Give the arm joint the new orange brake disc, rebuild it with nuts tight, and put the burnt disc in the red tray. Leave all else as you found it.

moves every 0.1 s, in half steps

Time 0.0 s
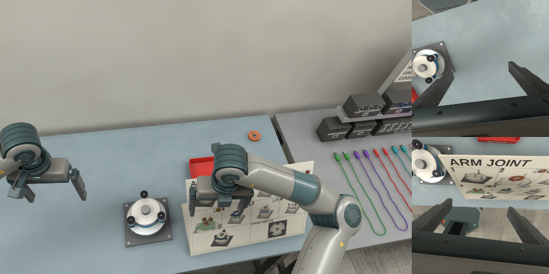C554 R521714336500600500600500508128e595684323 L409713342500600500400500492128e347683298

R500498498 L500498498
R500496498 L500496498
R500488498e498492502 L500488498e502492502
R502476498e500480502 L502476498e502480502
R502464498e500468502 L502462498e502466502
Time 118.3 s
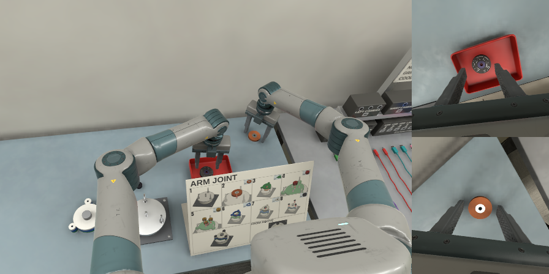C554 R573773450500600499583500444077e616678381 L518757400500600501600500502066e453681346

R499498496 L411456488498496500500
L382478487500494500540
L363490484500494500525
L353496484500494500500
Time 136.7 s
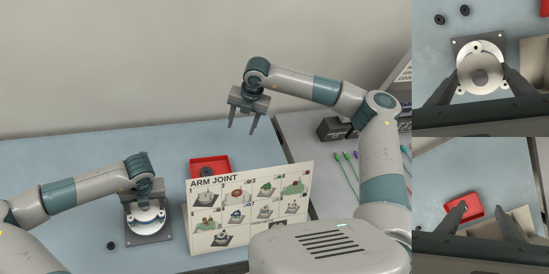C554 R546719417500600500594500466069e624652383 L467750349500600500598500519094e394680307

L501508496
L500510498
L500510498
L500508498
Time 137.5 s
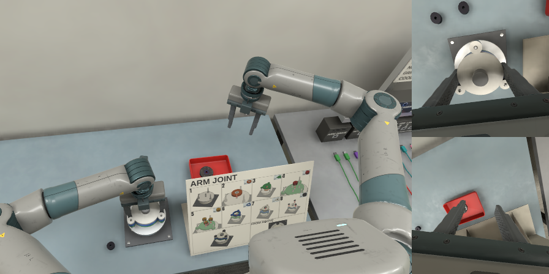C554 R546719417500600500594500466069e624652383 L467755349500600500598500519094e394682306

L502508498
L500508498
L501506496
hold
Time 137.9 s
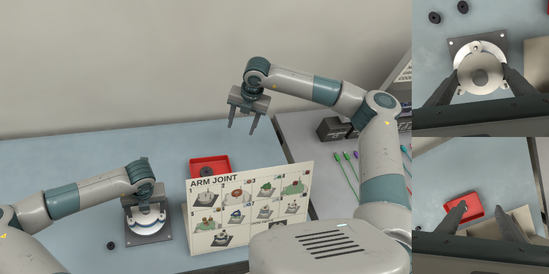C554 R546719417500600500594500466069e624652383 L467757349500600500598500519094e394684306

hold
hold
L500494498
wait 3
L500498498500500500518
hold
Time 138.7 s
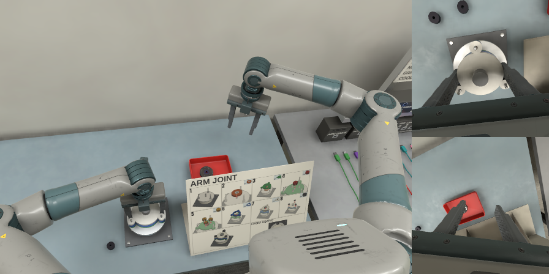C554 R546719417500600500594500466069e624652383 L467757349500600500598500519094e394684306

hold
L500500498
hold
L500490498
L501478496
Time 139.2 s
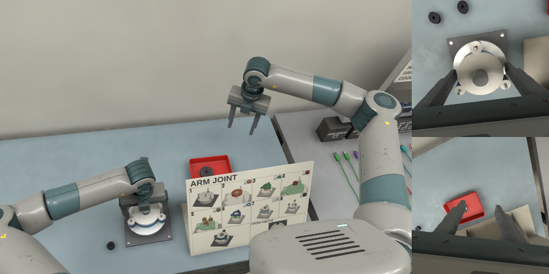C554 R546719417500600500594500466069e624652383 L467757349500600500598500519112e394684306

L501450496
L501424496
L500400500
L498390500
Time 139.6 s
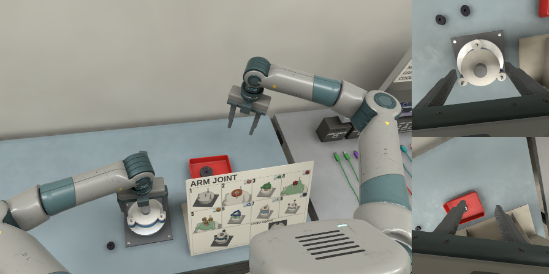C554 R546719417500600500594500466069e624652383 L467746349500600500598500519112e393678307

L493400505500492500500
L486422512500484500500
L469460527498466500500e492472499
L452494544498448500466
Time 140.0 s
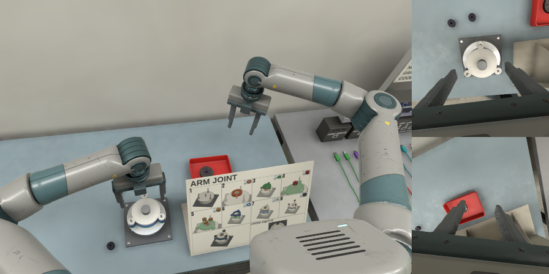C554 R546719417500600500594500466069e624652383 L466733351500600501597500525112e392671308

L434522563500428500500
L419540577500414502460
L412552584500406502466
L412562584500404502500
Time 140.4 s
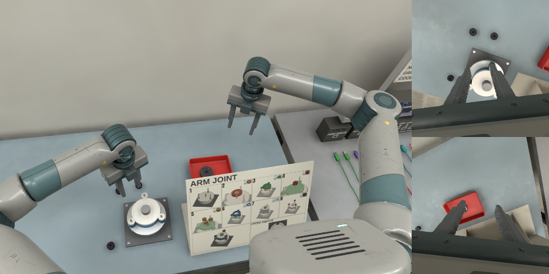C554 R546719417500600500594500466069e624652383 L452738364500600499573500568044e391673306

L420576575502412502500
L432594563504426503500
L452602544504448503500
L471602527504468501500e518544503
